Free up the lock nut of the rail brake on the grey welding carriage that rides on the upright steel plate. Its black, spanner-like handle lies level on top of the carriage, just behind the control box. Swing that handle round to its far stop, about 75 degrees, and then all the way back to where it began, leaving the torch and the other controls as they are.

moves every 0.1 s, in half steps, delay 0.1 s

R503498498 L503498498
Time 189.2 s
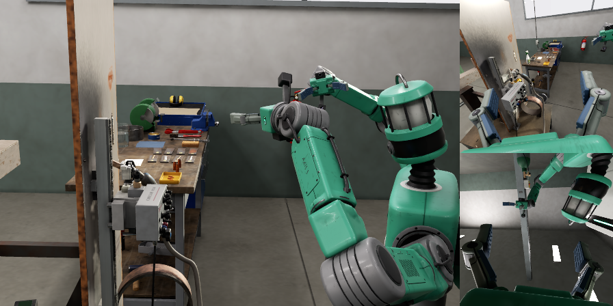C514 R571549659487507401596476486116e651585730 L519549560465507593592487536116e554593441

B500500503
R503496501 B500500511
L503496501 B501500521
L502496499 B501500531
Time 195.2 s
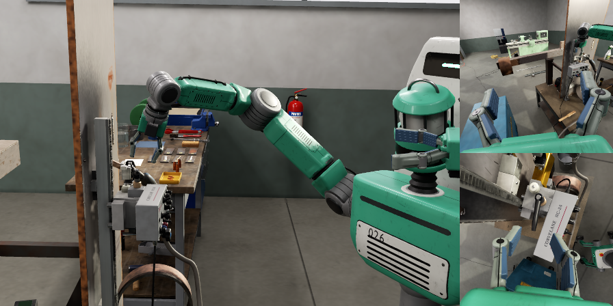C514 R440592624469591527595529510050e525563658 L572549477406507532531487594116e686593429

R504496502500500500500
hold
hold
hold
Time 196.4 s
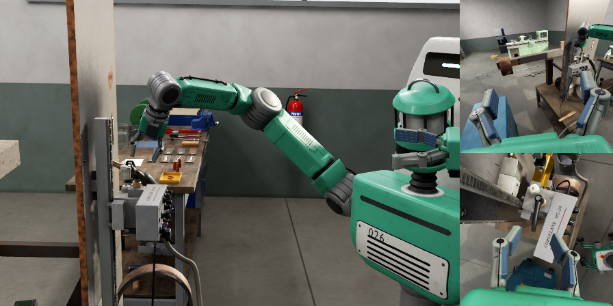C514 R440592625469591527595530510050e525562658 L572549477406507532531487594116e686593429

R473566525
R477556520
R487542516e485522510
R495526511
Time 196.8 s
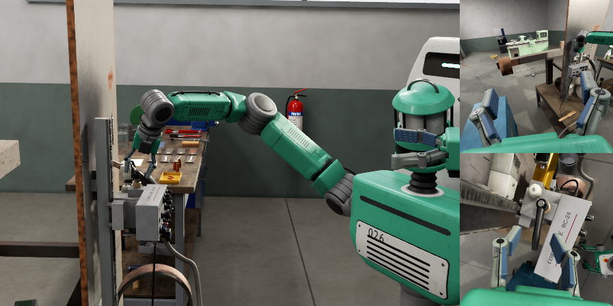C514 R435606629469591527595529510050e522567661 L571549477406507532531487594116e686593429

R499510506
R501500502
hold
R503496501500500500460
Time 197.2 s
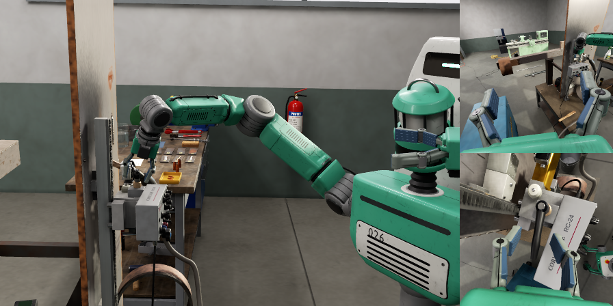C514 R434609630469591527595530510050e521569663 L572549477406507532531487594116e686593429

R503496501500500500460
R503498501498500501460
hold
R504496502500500500460
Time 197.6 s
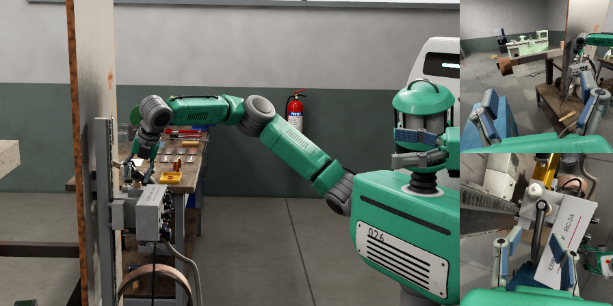C514 R434609630469591527595530510039e521569663 L572549477406507532531487594116e686593429

R504496502500500500473
hold
hold
hold
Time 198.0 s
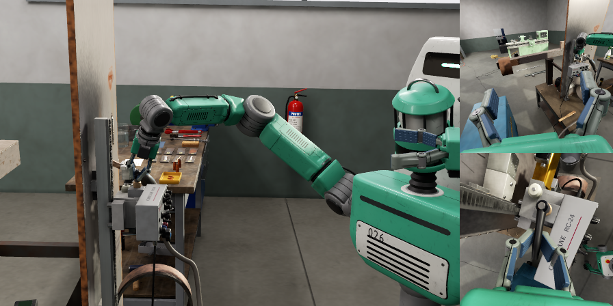C514 R434609630469591527595530510007e521569663 L571549477406507532531487594116e686593429

R508496502500492500500
R515496504500484500500
R525496505500474500500
R532494508502468499500
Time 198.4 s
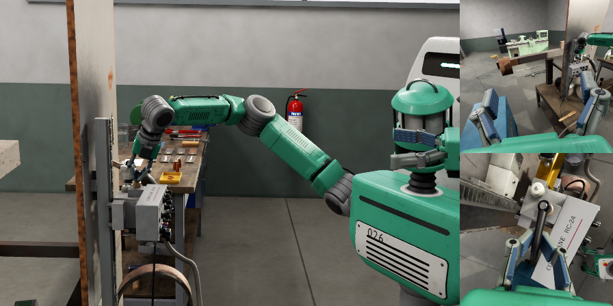C514 R434609630466591524594530518006e522569665 L571550477406507532531486594116e686593429

R538494511502464499500
R538494513500464500500e512518550
R536494514499466498500e509522547
R534494518501466497500e508522540
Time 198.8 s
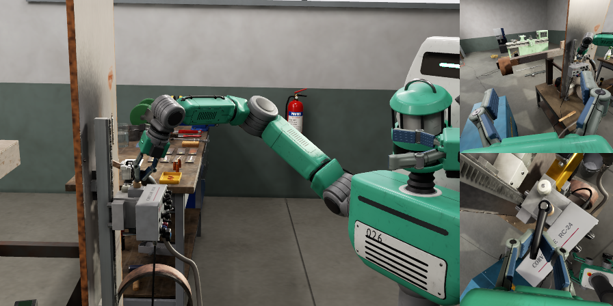C514 R437609631460591514585531543006e526571676 L570550477406507532531486594116e686593429

R532494519502466499500
R532494522502466499500
R530494523501466497500
R528494524501468497500
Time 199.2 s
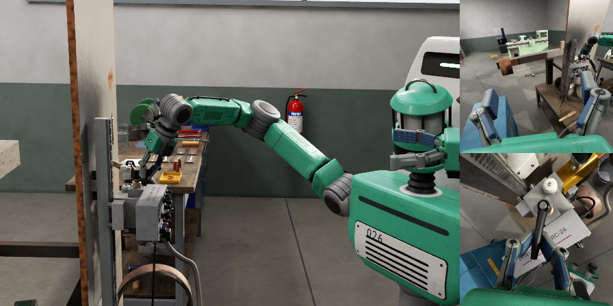C514 R440609633458591502570531564006e528575685 L571550476406507532531486594116e686593429

R525494527502468499500
R524494529502466499500
R523494530502466499500
R521494532500466500500
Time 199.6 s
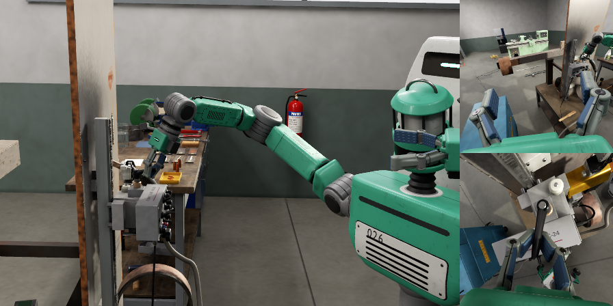C514 R443609635459591491550530581005e531580692 L571550476406507532531486594116e686593429

R519494533500466500500
R516494535502468499500e497526514
R513494534502468499500
R512494535502466499500
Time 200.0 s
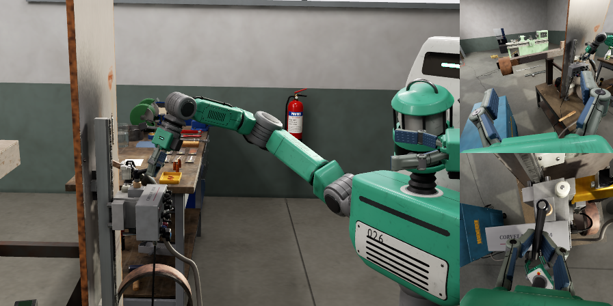C514 R444609639463591481527530591005e531586697 L571550476406507532531486594116e686593429

R508494538502466499500
R507494539500468500500
R505494540500474500500
R504494543500480500500
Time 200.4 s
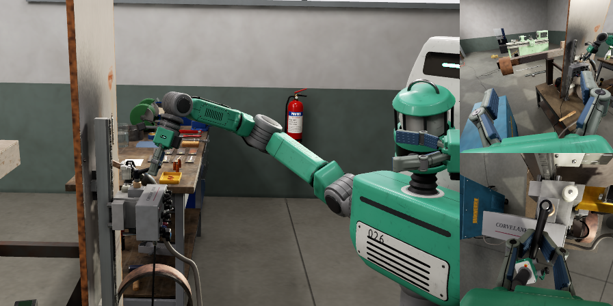C514 R444609640469591472502530595006e531589698 L571550475406507532531486594116e686593429

R503494541501488502500
hold
hold
hold
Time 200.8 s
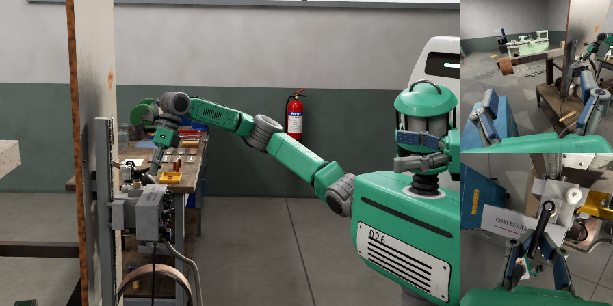C514 R444609641472591470495529595006e530590698 L572550474406507532531486594116e686592429

R503492534498510501500
R504492524498520501500
R502492511498532501500
R502492499499538503500
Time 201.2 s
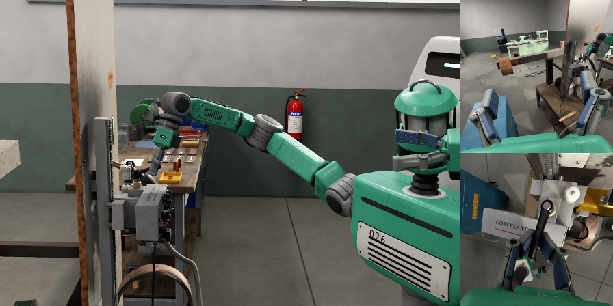C514 R444609640470591472503530595005e531589698 L572550476406507532531486594116e685592430

R498490487501540502500
R496490476500540500500
R494488470498540501500e489470469
R491488465499538503500
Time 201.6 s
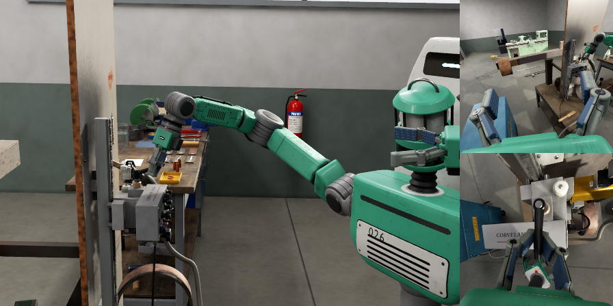C514 R444610639463591483531529590004e531585695 L572549479406507532531487594116e685592429

R490486463499538503500
R486486464499536503500
R484486465499536503500
R481486467499536503500
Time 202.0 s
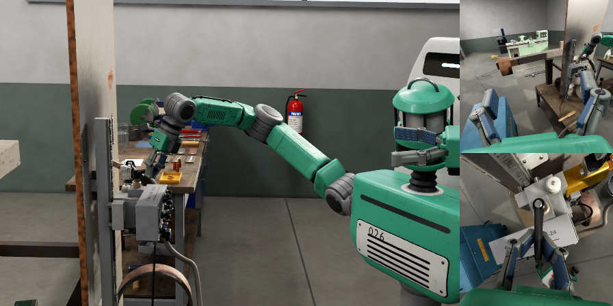C514 R443610636460592494556529578004e529579689 L572549478406507532531487594116e686593429

R480486470499534503500
R479486473501534504500e486478457
R477484477501536504500e486482457
R477484479499536503500
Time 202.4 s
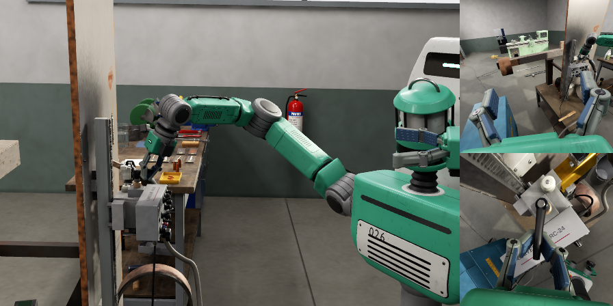C514 R440610632460592506575529559003e527574681 L572549478406507532531487594116e686593429

R476484482501534504500
R476484485501534504500
R474484486501536504500
R473484489501536504500
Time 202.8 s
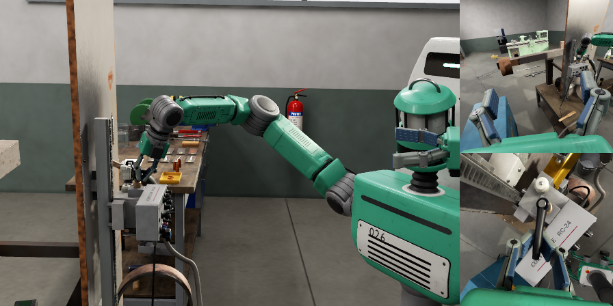C514 R437610630464592517589528536003e524570672 L572549477406507532531487594116e686593429

R473484492501536504500
R472484494501536504500
R473484496501536504500e478504445
R473484499501534504500
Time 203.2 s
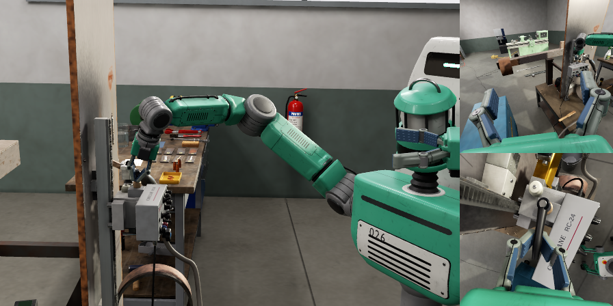C514 R433610629470591527595528510002e521568661 L572549477406507532531487594116e686593429

R474484501501528504500
R472484502501522504500
R472482502501512504500
R472482502499506503500
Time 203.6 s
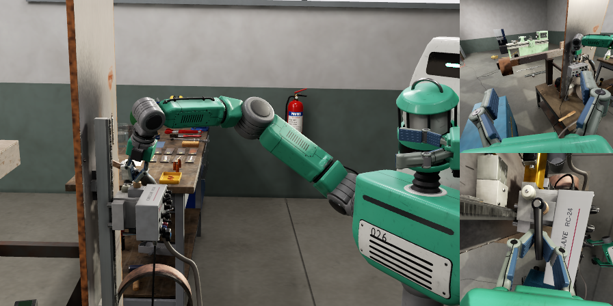C514 R433610629475591533595529492002e518570654 L573549477406507532531487594116e686593429

hold
hold
R488490501
R501496502500500500540
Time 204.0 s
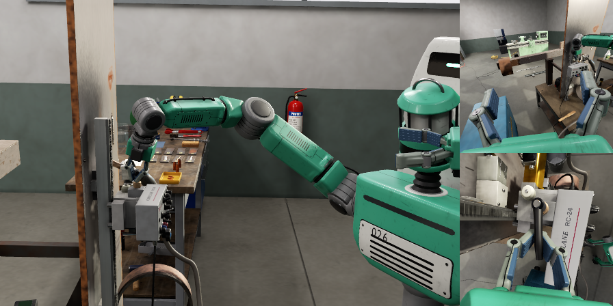C514 R433610629475591533595529491002e518570654 L573549477406507532531487594116e685592429

R503498501499500498540
R503496501500502500540
R501494502500502500540
R504496502500500500535
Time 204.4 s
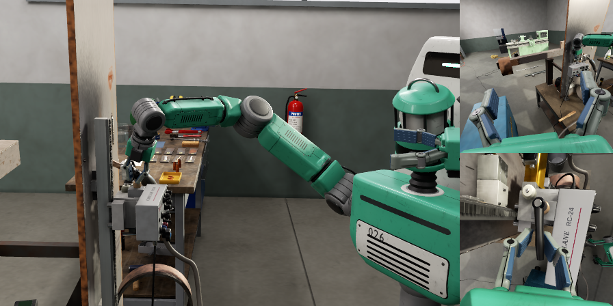C514 R432610629475591533595530491027e519568655 L571549477406507532531487594116e686593429

R504496502500500500500
R506492501
R511476495
R518458488
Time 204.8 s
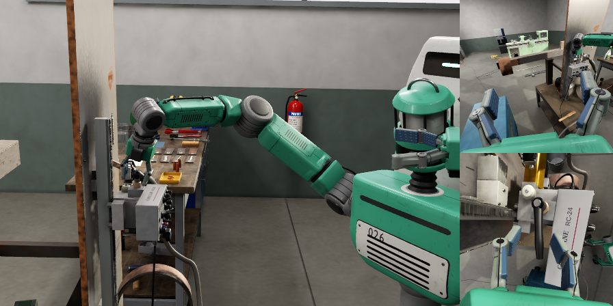C514 R433610629475591533595529491050e519568655 L572549477406507532531487594116e686593429

R534438482
R549426479500500500519e519476489
R560426482e524474501
R568434486500500500540
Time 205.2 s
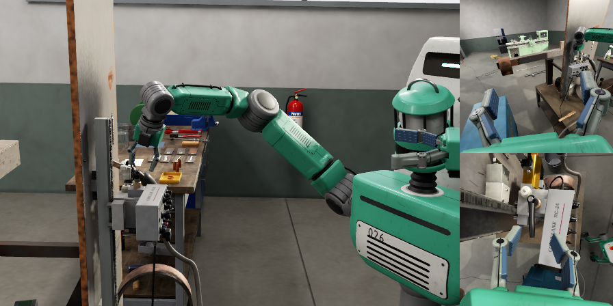C514 R441597625475591533595529491050e523563654 L572549477406507532531487594116e686593429

R574440489500500500540
R578448494499500498540
R570460497499500498540
R556472501502502499533
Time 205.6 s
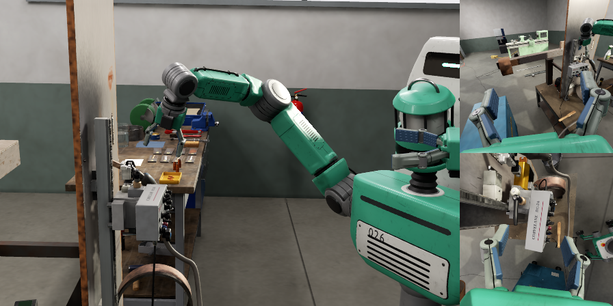C514 R456585622474591532595530491090e532556658 L572549477406507532531487594116e686593429

R531486503
R508494502499500498500
Re492506498
hold
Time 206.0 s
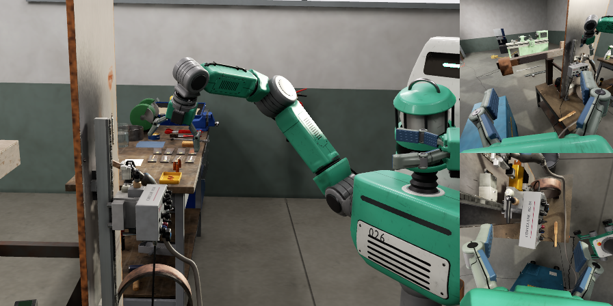C514 R462582622475591533595529491115e536553661 L572549477406507532531487594116e686593429

hold
hold
R504498502
hold
